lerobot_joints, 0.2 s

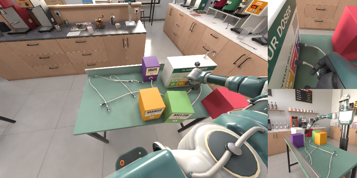R joints 81 92 -113 89 -128 58 -25, 385 -657 106, 50 -8 -86, -56 -79 -24, 15, tips 15 26 124, 15 68 125, 6 44 74, -10 40 66, -22 39 59. Torso joints 833. Base. Camera 119 -37 686, 56 -24 -79, -40 -92 0
{"j1.pos": 80.7, "j2.pos": 91.9, "j3.pos": -112.6, "j4.pos": 88.6, "j5.pos": -128.4, "j6.pos": 58.4, "j7.pos": -25.0, "grip.pos": 15, "thumb_x.pos": 14.9, "thumb_y.pos": 26.0, "thumb_z.pos": 124.1, "index_x.pos": 15.4, "index_y.pos": 67.7, "index_z.pos": 125.0, "middle_x.pos": 6.4, "middle_y.pos": 43.8, "middle_z.pos": 73.8, "ring_x.pos": -9.8, "ring_y.pos": 40.5, "ring_z.pos": 65.9, "little_x.pos": -21.5, "little_y.pos": 39.4, "little_z.pos": 59.4, "t1.pos": 832.6, "forward.pos": 0.0, "left.pos": 0.0, "turn_left.pos": 0.0}

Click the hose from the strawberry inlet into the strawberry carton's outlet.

{"j1.pos": 81.2, "j2.pos": 86.2, "j3.pos": -110.3, "j4.pos": 92.5, "j5.pos": -126.4, "j6.pos": 74.9, "j7.pos": -7.8, "grip.pos": 16, "thumb_x.pos": 14.7, "thumb_y.pos": 26.0, "thumb_z.pos": 123.9, "index_x.pos": 15.2, "index_y.pos": 67.3, "index_z.pos": 125.3, "middle_x.pos": 6.3, "middle_y.pos": 43.8, "middle_z.pos": 73.5, "ring_x.pos": -9.9, "ring_y.pos": 40.7, "ring_z.pos": 65.9, "little_x.pos": -21.2, "little_y.pos": 39.1, "little_z.pos": 59.1, "t1.pos": 832.6, "forward.pos": 0.0, "left.pos": 0.1, "turn_left.pos": 0.0}
